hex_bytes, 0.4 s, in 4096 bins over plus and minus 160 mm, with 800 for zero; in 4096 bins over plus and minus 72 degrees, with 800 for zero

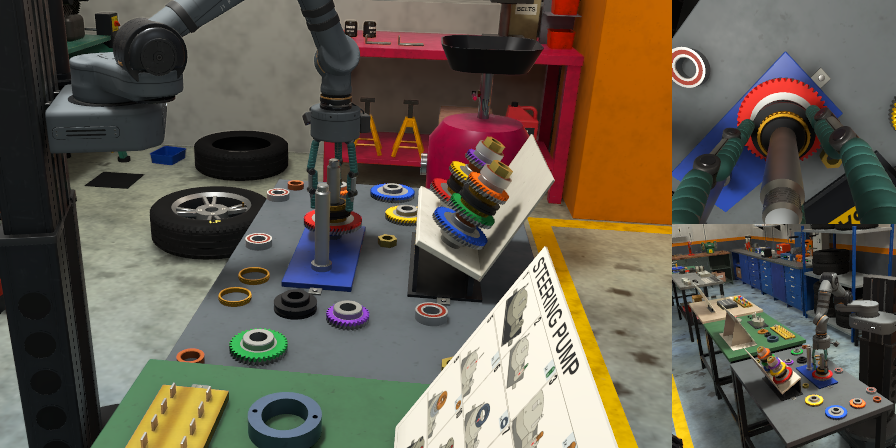R 7 528 1436, 0 100 0, 16 0 99, 69. Base. Camera 583, 1 38 93, 100 -2 0

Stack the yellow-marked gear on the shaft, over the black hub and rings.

7EC813629800800800757800800800
